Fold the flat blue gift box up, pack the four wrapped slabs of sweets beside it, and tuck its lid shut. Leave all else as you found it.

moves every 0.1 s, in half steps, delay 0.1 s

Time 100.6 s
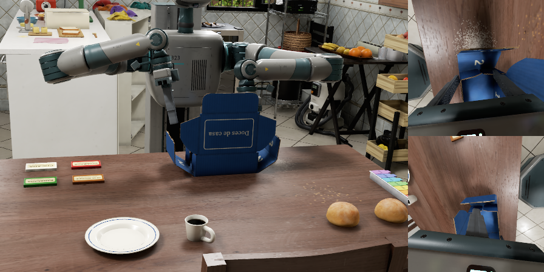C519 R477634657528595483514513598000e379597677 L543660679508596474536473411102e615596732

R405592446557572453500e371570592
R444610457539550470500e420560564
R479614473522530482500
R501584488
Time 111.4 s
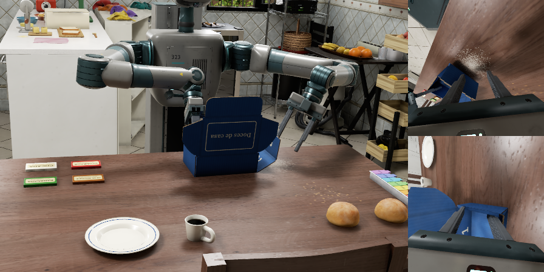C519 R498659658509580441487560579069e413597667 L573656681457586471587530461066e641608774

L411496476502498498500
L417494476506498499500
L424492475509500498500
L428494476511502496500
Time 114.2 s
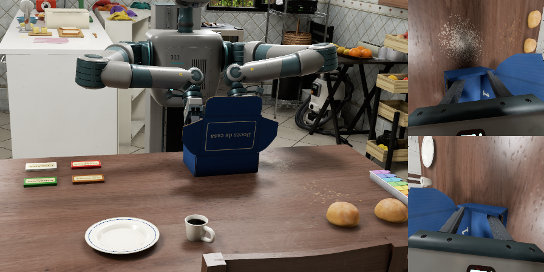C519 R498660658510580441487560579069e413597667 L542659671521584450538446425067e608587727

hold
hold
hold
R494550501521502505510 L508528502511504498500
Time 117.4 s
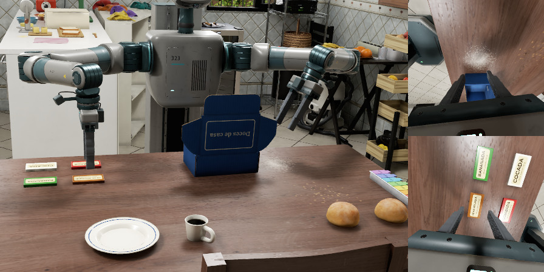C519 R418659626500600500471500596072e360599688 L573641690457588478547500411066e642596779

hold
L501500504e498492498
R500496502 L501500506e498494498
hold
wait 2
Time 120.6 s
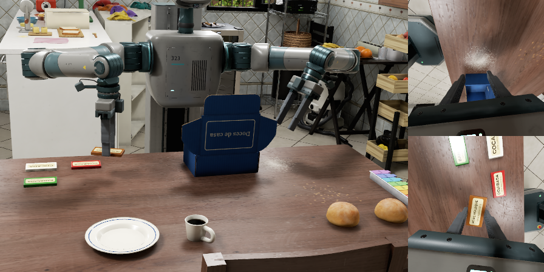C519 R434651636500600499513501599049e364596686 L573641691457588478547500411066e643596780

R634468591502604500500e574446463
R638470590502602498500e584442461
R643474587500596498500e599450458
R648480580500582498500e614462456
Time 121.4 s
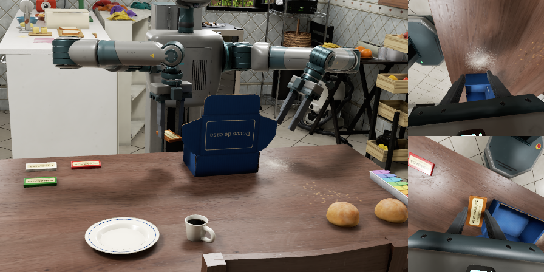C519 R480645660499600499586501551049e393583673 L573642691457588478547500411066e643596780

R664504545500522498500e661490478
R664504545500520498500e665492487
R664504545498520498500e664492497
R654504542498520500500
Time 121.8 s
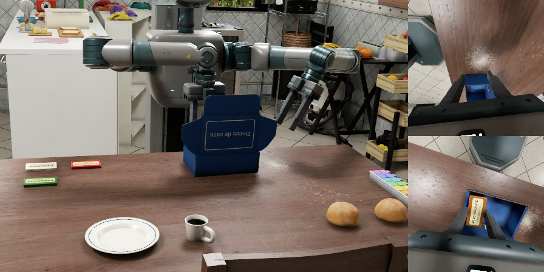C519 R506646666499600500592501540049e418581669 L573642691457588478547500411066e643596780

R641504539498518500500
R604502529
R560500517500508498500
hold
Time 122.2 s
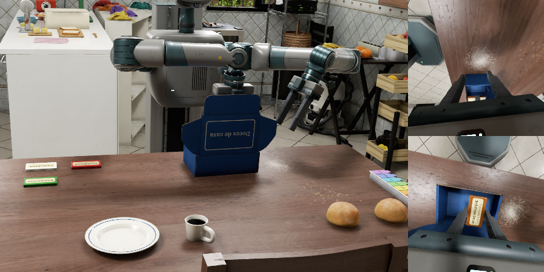C519 R527647672498600500595501531049e441580670 L574642691457588478547500411066e643596780

hold
R500498502
hold
hold
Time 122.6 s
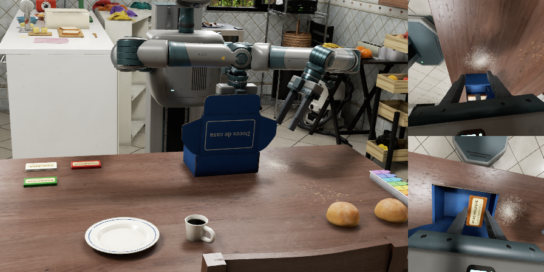C519 R529647672499600500595501530049e444580670 L573641691457588478546500411066e643596779

hold
hold
R494496501
hold
hold
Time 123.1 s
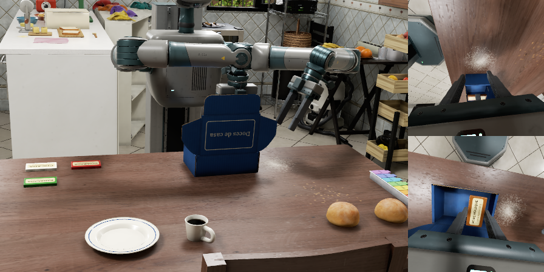C519 R529647672499600500595500530049e444580670 L573642691457588478547500411066e643596780

hold
hold
R498524502
R498554502
R498586502
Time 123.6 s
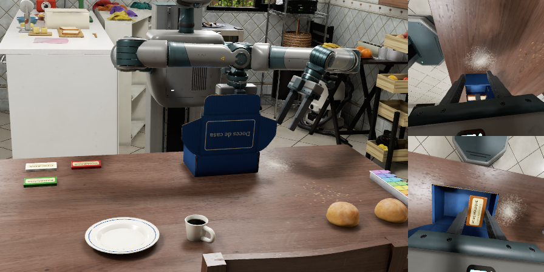C519 R528648672499600500595500530049e443580670 L573641691457588478547500411066e643596780

R498602502
R498598502e504556493
R498586502
R498564502
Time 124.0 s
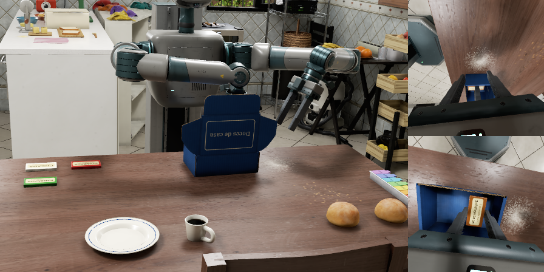C519 R528663672499600500595501530049e444589669 L573642691457588478547500411066e643596780

R498546502
R498526502
hold
hold
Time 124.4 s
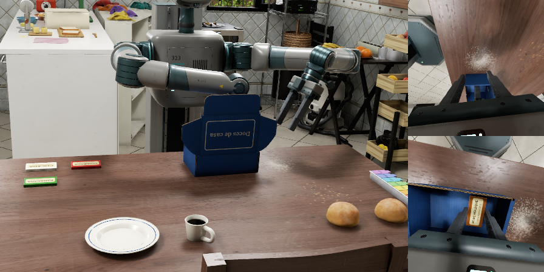C519 R528671672499600500595500530049e444594668 L573642691457588478547500411066e643596780

hold
hold
R498498502500498500522
hold
hold
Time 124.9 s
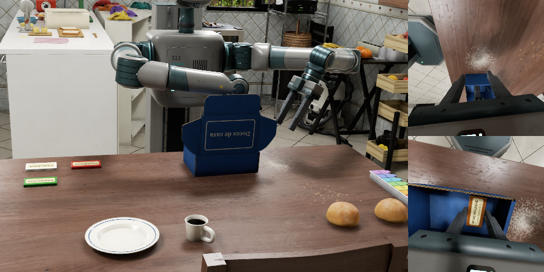C519 R528671672500600500595500530067e444594668 L573642691457588478547500411066e643596780

hold
R498478500
R498438500
R496392499
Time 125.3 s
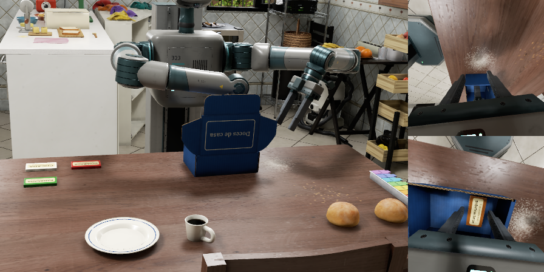C519 R528670672499600500595501531071e444594668 L573642691457588478547500411066e643596780

R488358499e488420510
R457362492500496500500
R410396480500490500500
R368440469500484500500 L496498501500500498500
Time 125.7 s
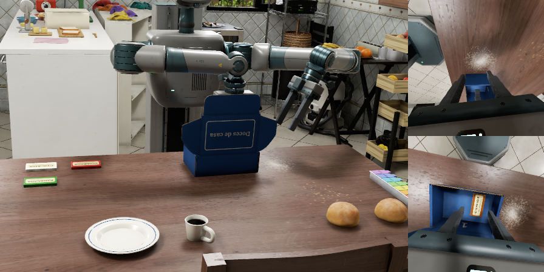C519 R525650672500600500595501532071e442583669 L574642691457588478547500411066e643596780

R339472460500482500500e346496495
R329488458500480500500e338506501
R325494457500480500500e336510511
R325496459500478500500e340514520
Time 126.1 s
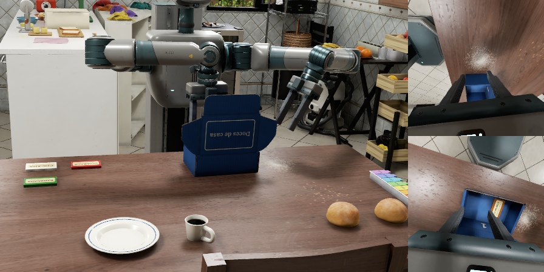C519 R501645665500600500591500541071e419581669 L573642691458588478546500411066e642596779

R325496459500476502500 L500498502
R324502463502468502500
R323508467502456502500
R324518473502438500500
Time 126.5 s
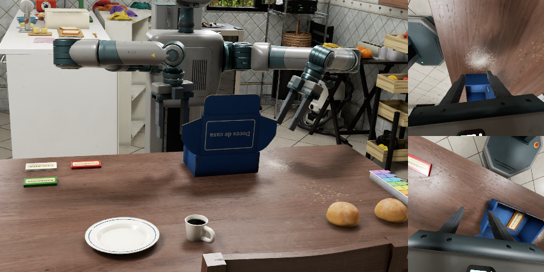C519 R474645659500600500584500554071e393583673 L573642691458588478547500411066e643596779

R324526482500420500500e352538566
R324534488500404500500e356538575
R324538490500396502500
R326542492500392502500
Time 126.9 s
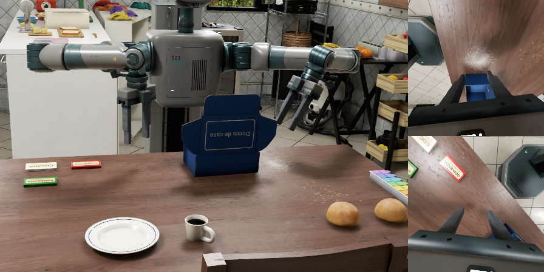C519 R447649656501600500554499584071e369589683 L573642691458588478546500411066e643596779

R326542492500390502500
R336540492500396502500
R354534494500406502500
R390524496500428502500
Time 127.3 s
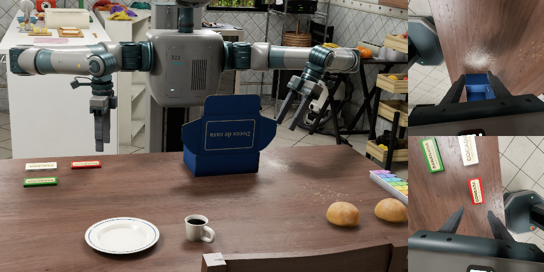C519 R420656654500600500500500600071e350596697 L573641691458588478547500411066e643596779

R435514498
hold
hold
R498498502498498500500
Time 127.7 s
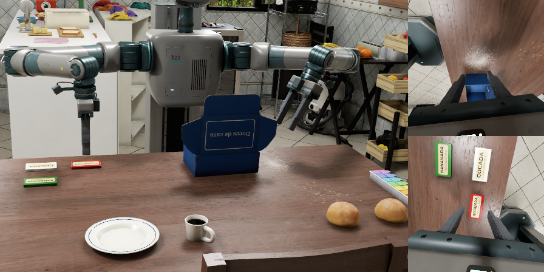C519 R409659654500600500475500597071e342598705 L573641691458588478547500411066e643596779

hold
hold
hold
R499522504500494500500
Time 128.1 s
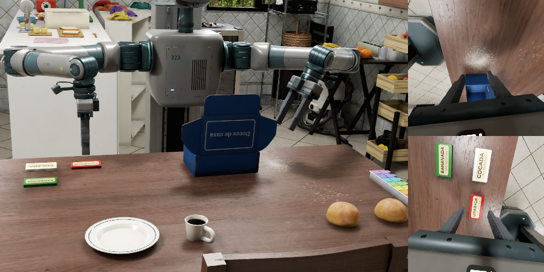C519 R409659654500600500475500597071e342598706 L573641691458588478546500411066e642596779

R499546504500490500500
R499560506e500514500
R499558504500492500500e500512500
R499550504e500506500
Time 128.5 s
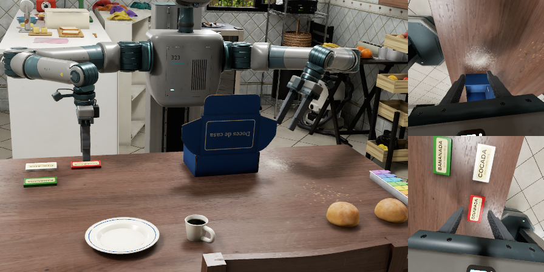C519 R409665654500600500471500596071e341600706 L573641691458588478547500411066e642596779

R499540504e503508497
R500526502e503508497
hold
hold
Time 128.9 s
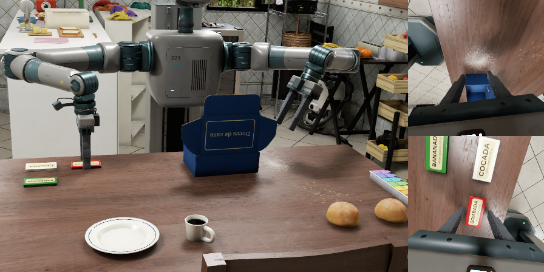C519 R409672654500600500469500595071e341601706 L573642691458588478547500411066e642596779

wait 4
R502498502
hold
hold
R502498500500500500475
hold
hold
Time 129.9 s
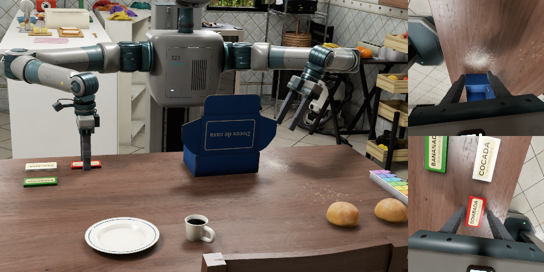C519 R409672654500600500469500595054e341602706 L573641691458588478547500411066e642596779

hold
R500482502
R500456502
R514422503500508500500
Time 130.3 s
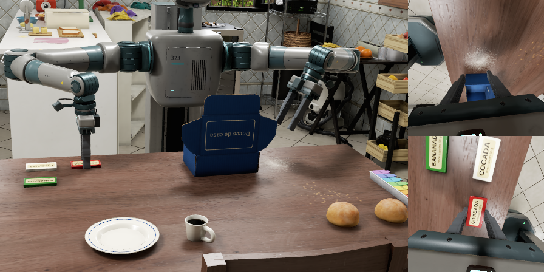C519 R409671654500600500469500595049e342602706 L573642691458588478547500411066e642596779

R538392504500524500500
R574390506500548500500
R615412507500574500500e574458426
R643440509500594500500e598456411
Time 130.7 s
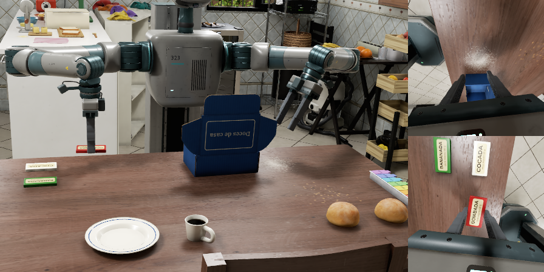C519 R416656654500600500484500599049e344598703 L573641691458588478547500411066e642596779

R664456510500606500500
R672462511500614500500
R676464512500616500500
R677468515500612500500
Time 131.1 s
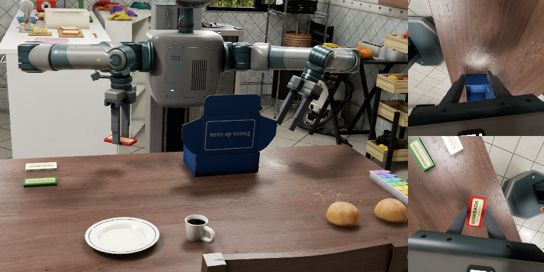C519 R441649655499600500540500592049e360591689 L573642691458588478547500411066e642596779

R676474518500602498500e649462427
R677482523498586498500e655464436
R676490529498568498500e660470445
R674498536498552498500e662478454
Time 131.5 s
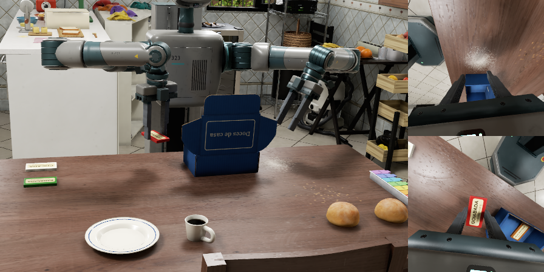C519 R469645658499600500581501559049e383585676 L573642691458588478546500411066e642596779

R674502538500542498500e666484463
R668504539500534498500e664490473
R654506536500530498500e651494482
R624504532498522498500
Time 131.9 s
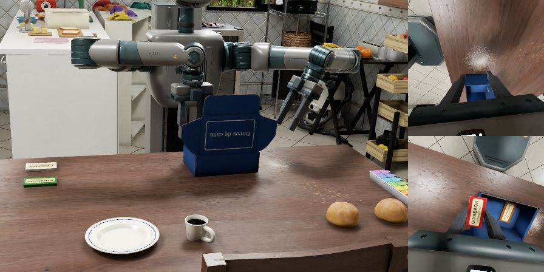C519 R496646663499600500592501538049e408581670 L573642691458588478547500411066e643596779

R577502521498514498500
hold
hold
hold
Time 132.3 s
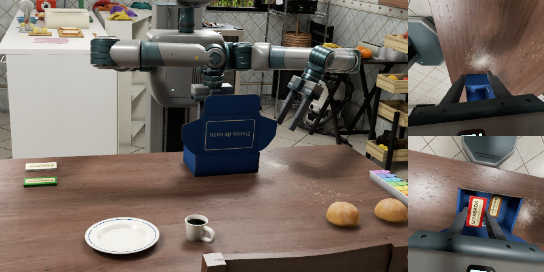C519 R509646666500600500595500531049e423581668 L573642691458588478547500411066e643596779

hold
hold
R500524502
R500552500
R500586500
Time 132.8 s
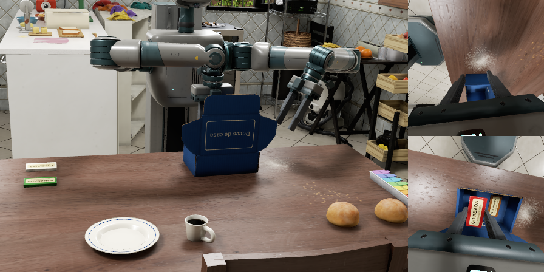C519 R509647666500600500595500531049e424581668 L573642691458588478547500411066e643596779

R498602500
R498600502
R498586502e503548495
R498564502
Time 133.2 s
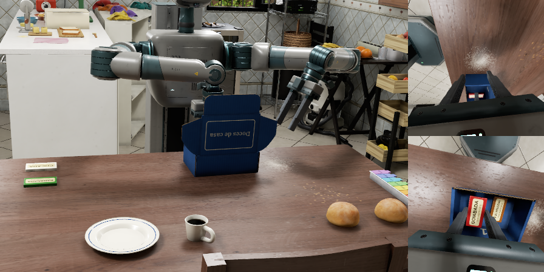C519 R509662666500600500595500531049e424590667 L573642691458588478547500411066e643596779

R498546502
R498526502
hold
hold
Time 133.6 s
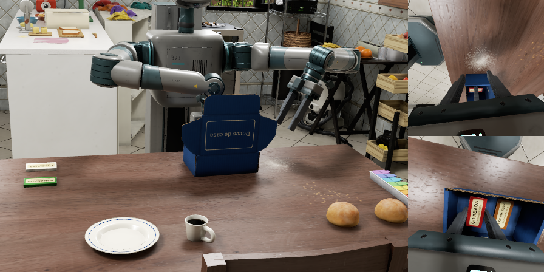C519 R509671666500600500595500531049e424594667 L573642691458588478547500411066e643596779

hold
hold
R498498502
hold
R496498501
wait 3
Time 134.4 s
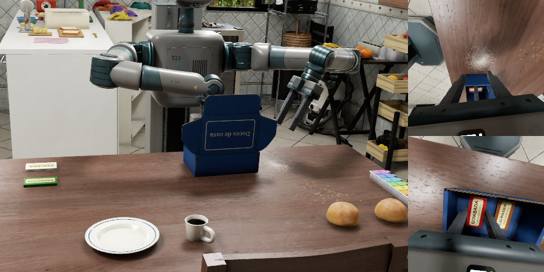C519 R509671666500600500595500531049e424595666 L573642691458588478547500411066e643596779

hold
R498498502500500500522
hold
hold
hold
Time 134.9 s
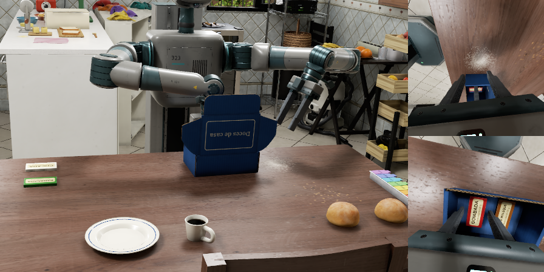C519 R509671666500600500595500531071e424595667 L573642691458588478547500411066e643596779

R498478502
R498438502
R496394501
R490358500e492422510
R459362493500494500500e464426513
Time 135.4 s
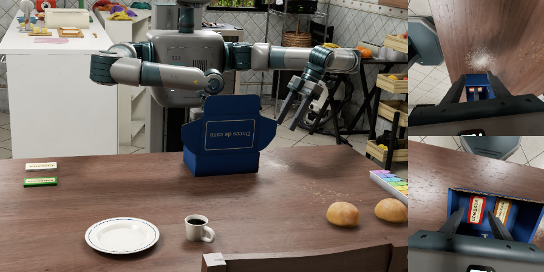C519 R509664666500600500595500531071e424591667 L573642691458588478546500411066e643596779

R412396483500484500500e421448513
R367440473500476500500e376480516
R337470466502472500500e352502521
R328488462502470500500e344512529
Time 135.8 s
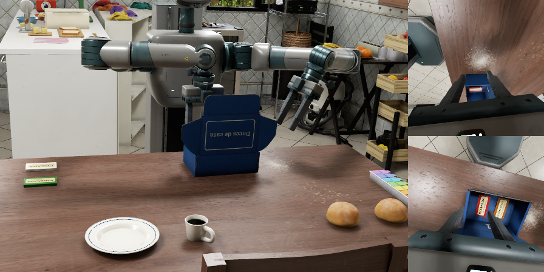C519 R499646664500600500593500537071e413581669 L573642691458588478546500411066e643596779

R327496460500466502500
R328502454500458502500
R330508446500450502500
R334516437500444500500
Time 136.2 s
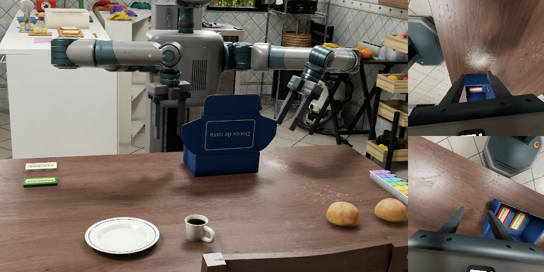C519 R472645657500600500585500553071e389584674 L573642691458588478547500411066e643596779

R337520431500438500500e388536551
R338524425500432502500e403530550
R341524424500430502500e415526549
R341526424500428502500e426524547 L500498502
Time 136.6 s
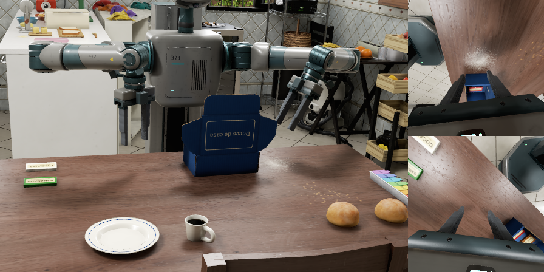C519 R446648647501600500564499577071e369589683 L573641691458588478547500411066e643596779

R341526424498430502500
R341524424498428502500
R341524424498428502500
R343524422498428502500
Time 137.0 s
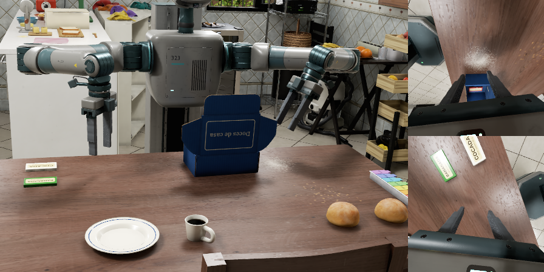C519 R421652635500600501530499595071e358593691 L573641691458588478547500411066e643596779

R343526422498430502500e475512521
R350524426498432502500
R363522433498438502500
R394516450498452502500
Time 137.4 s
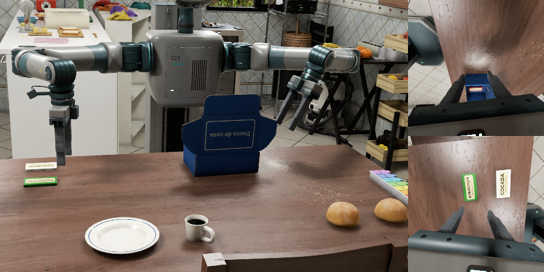C519 R397656622500600501492499600071e352596695 L573641691458588478547500411066e643596779

R435508469
R470502485498486502500
hold
hold
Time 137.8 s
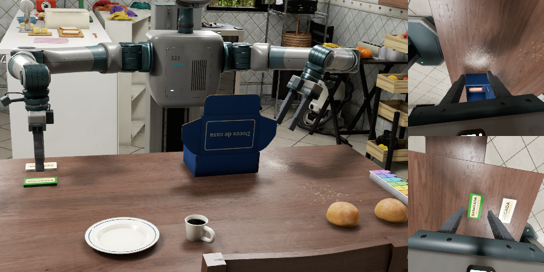C519 R383659616500600500472500596071e352597695 L573641691458588478547500411066e642596779

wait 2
R502498502500500500500
R502500502
R502520500
R502544500500502500500
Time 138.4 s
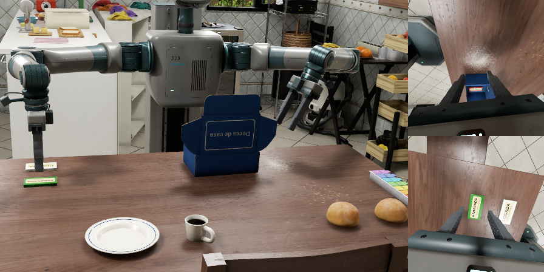C519 R383659616500600500471500596071e352597695 L573641691458588478547500411066e642596779

R502556500500504500500
R502558500
R502548500
R500540502
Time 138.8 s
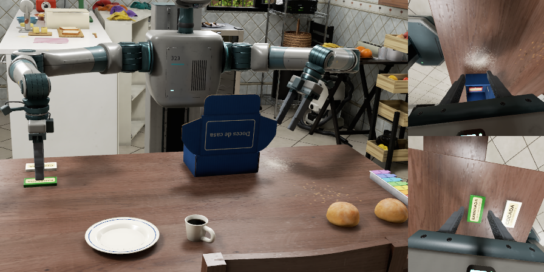C519 R384666615500600500473500596071e352600695 L573641691458588478547500411066e642596779

R500526502
hold
hold
hold
